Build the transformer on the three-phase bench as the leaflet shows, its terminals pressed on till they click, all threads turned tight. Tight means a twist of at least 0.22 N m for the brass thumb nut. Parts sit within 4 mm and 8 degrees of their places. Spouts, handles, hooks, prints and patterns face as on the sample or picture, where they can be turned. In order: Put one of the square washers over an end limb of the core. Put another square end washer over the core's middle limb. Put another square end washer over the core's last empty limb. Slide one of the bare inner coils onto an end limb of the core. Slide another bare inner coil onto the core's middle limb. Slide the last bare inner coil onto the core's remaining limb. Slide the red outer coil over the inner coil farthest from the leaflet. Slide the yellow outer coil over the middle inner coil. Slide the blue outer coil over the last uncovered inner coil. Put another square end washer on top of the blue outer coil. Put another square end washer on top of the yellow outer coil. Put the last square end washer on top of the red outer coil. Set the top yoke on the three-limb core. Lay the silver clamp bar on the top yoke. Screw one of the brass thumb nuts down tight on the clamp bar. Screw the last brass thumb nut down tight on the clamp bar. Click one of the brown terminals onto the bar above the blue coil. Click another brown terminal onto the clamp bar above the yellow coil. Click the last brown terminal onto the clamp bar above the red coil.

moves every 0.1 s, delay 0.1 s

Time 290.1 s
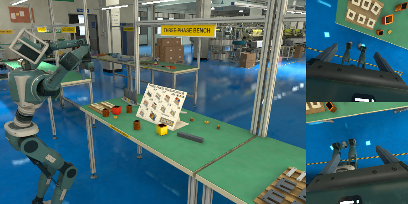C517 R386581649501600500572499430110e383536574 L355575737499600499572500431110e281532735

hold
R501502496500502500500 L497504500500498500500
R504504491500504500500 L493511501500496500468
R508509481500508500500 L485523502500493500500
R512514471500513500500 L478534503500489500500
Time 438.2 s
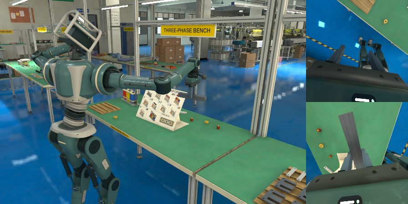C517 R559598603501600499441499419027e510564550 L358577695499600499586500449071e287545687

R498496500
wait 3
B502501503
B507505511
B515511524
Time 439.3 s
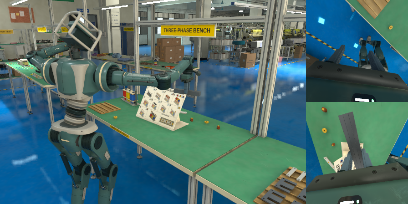C517 R554598638501600499452499412027e512564574 L343577705499600500592500460071e276545688

B544537573
B547539578
B548540579
B548540580
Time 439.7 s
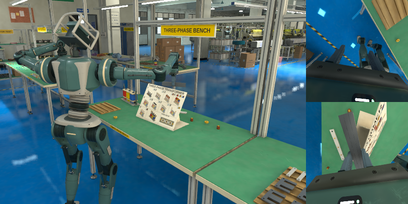C517 R535598698501600499472499404027e508564624 L315577718500600499598500481071e253545688

B547539578
B544537573
B540533566
B535528558
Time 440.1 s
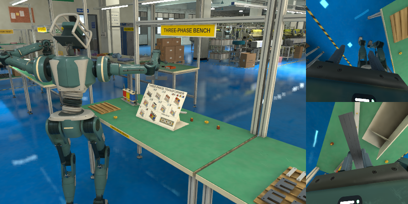C517 R502598754501600499493499400027e491564677 L283577726500600499600500503071e229545682

B529523549
B522517537
B515512524
R501496497 B507505511
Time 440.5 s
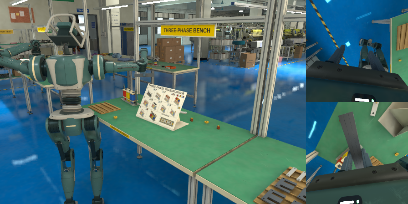C517 R477598783502600499507499400027e475564709 L263577726500600499599500516071e215545675

hold
hold
hold
hold
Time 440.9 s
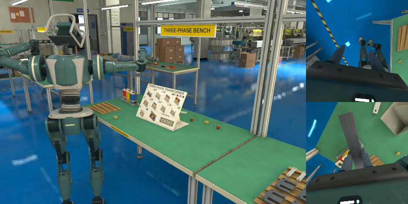C517 R476598784501600499507499400027e472564712 L263576725500600499599500517071e213545674

hold
hold
hold
R496499502500503500500
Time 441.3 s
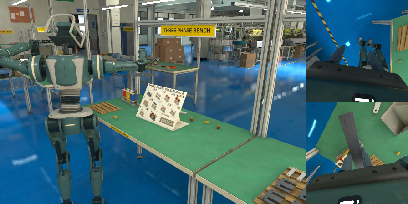C517 R476598785501600499508499400027e472564713 L262577726500600499599500517071e213545674

R491503505500507500500
R485509509500512500500
R481513511500516500500
R479516513500518500500
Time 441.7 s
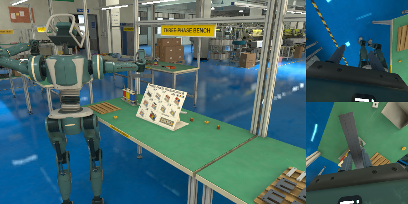C517 R471602788501600499495499400027e472565714 L262577726500600499599500517071e213545674

R478516514500518500500
R478516514500519500500
R478516514500519499500
R478516514500519499500
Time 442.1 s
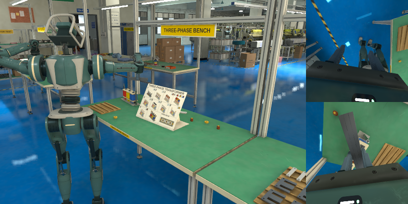C517 R463611794501600499468499405027e469568719 L262577726500600499599500517071e213545674

R478515514501519500500
R478515513501519500500
R478516513500519500500
R478516514500519500500
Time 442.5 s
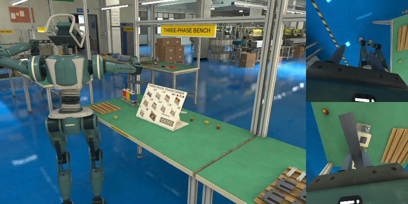C517 R453619800501600499443500418027e465572725 L262577726500600499599500517071e213545674

R478517514500519500500
R479519514501518500500
R480521513501517500500
R484518510500514500500
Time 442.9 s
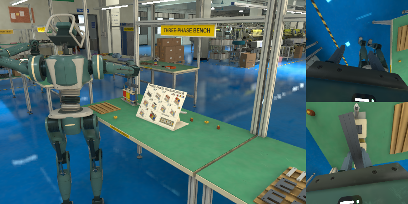C517 R445629806501600500423500437027e459577731 L262577726500600499599500517071e213545674

R489512506500510500500
R495504503
hold
R500496500
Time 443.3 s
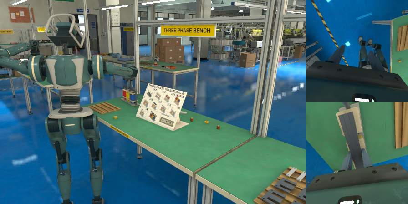C517 R441635808501600499415501447027e455580735 L262577726500600499599500517071e213545674

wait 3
R500495499
hold
R500495499
hold
hold
R500498499
R500500499
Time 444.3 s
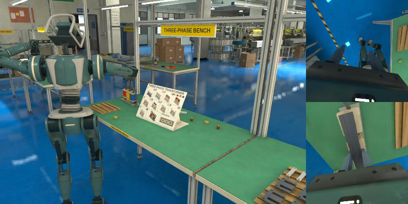C517 R441634808501600500416501446027e455580735 L262577726500600499599500517071e213545674

R500505499
R500508500500501499500
R500507500
R499503500500500500500
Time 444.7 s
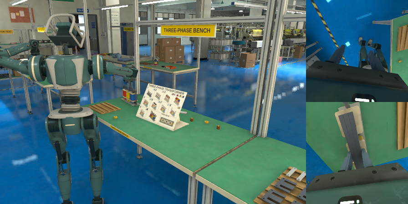C517 R441638808502600500415501447027e455581734 L262577726500600499599500517071e213545674

R499500499
hold
hold
R500499499500500500512
hold
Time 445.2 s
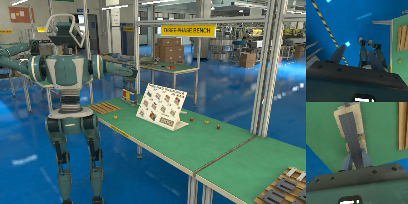C517 R441640808501600499415501447027e454582735 L262577726500600499599500517071e213545674

hold
R500502499
R500497499 L498501500500498500500
R499488499 L495502498500495500500
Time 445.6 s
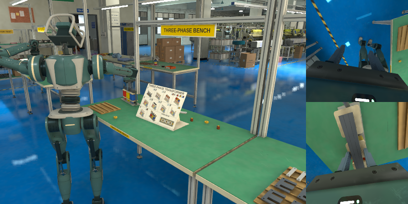C517 R441639808501600500415501447039e455582734 L262577725500600499599500517071e213545674

R498478498500497500500 L490504496500491500479
R496474494500492500500 L486507495500486500500
R497479494500492500500 L486507496500487500500
R498489496 L492503498500493500500
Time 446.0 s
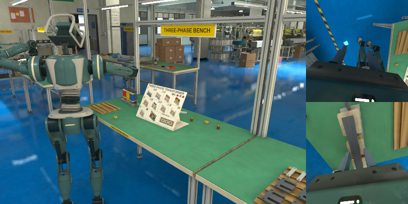C517 R440632807501600500418501442039e456579734 L258578724500600499596500529056e212547670

hold
hold
hold
L500500499
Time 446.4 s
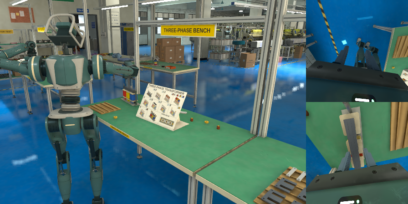C517 R440629806501600500420501440039e457578733 L256579724500600499594500535050e212548669

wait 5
R500501501
hold
hold
hold
R496496494500492500500 L492504498500492500500
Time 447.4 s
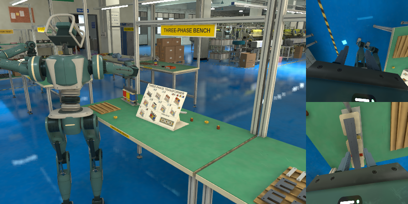C517 R440629806501600500420501440039e457578734 L256579724500600499594500535050e212549669

R493492488500484500500 L484508495500484500500
R491490485500480500500 L479510493500480500500
R491490485500480500500 L480509493500481500500
R491491486500480500500 L480509494500481500500
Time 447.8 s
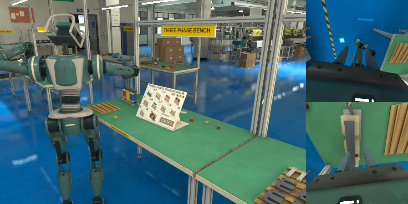C517 R437627803501600500433501426039e459577731 L251582722500600499586500551050e211552664

R491491486499480500500 L480510494500481500500
R491491485499480500500 L480510494500480500500
R490491485500480500500 L480510494500481500500
R491491485500480500500 L480509494500481501500
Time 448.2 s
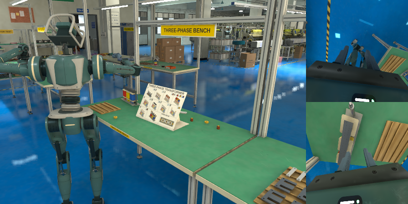C517 R434623797502600500457500410039e462576728 L243586719501600499568500573050e211557657

R491491485499480500500 L480509493500481501500
R491490486499480500500 L480509494500481500500
R490490486500480501500 L480510494500481500500
R491491486500480501500 L480510494500481500500
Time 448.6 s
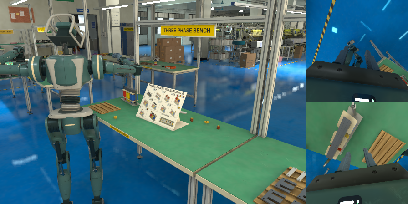C517 R430619791502600500485500401039e464574725 L234590717500600499545501589050e211561651

R492491485500481500500 L481509493500481500500
R491491485499481500500 L480509494500481500500
R491490486499480500500 L480509494500481500500e503508489
R491491486500480500500 L480510494500480500500e503509490
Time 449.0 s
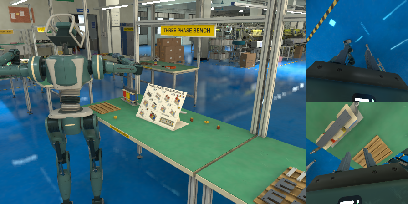C517 R426615785501600500513500401039e466572723 L226594714500600499519501598050e212564645

R491491486500480500500 L481510494500481501500e503509491
R491490485500481500500 L480509494500481501500
R491490485500480500500 L480509494500481500500
R491491486500480500500 L480510493500481500500
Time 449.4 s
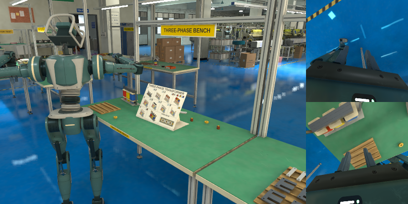C517 R422611779501600500541500409039e467571721 L218598712500600499491501600050e214567641

R490491486499480500500 L480510494500481500500
R490491485499480500500 L480509494500481500500
R491490485499481500500 L480509494500481500500
R491490486500481500500 L481509493500481501500
